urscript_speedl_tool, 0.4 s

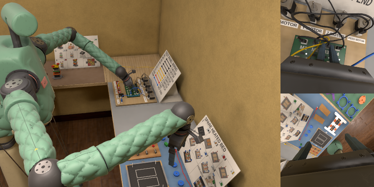R 166 812 757, 0 100 0, -49 0 -87, 110. L -21 1202 1831, 57 81 10, 18 0 -98, 14. Base. Camera 1246, 1 56 83, 100 -2 0

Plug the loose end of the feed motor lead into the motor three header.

speedl(in_tool([-0.001, 0.001, 0.000, 0.00, 0.00, 0.00]), a=5) # right
rq_move(0) # right
speedl(in_tool([0.000, 0.000, -0.001, 0.01, -0.01, 0.00]), a=5) # left
rq_move(198) # left
set_base([0.000, 0.000, 0.000])
